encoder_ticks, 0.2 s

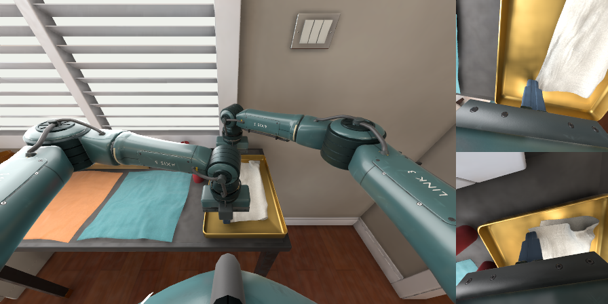R joints 90 5 -97 58 -87 84 -128, 560 -16 19, 1 -1 -100, 0 -100 1, 0. L joints 90 18 -97 114 -94 83 -83, 337 4 19, 1 -1 -100, 0 -100 1, 0. Torso joints 250. Base. Head 0 38. Camera 115 0 431, 79 0 -62, 0 -100 0
3067,2107,940,2703,1058,2999,596,0,3070,2249,943,3349,981,2992,1103,0,250,0,0,2048,2048,2481

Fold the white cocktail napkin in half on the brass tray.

3072,2112,942,2710,1060,3003,599,0,3075,2250,948,3350,993,2999,1102,0,250,0,0,2048,2046,2482
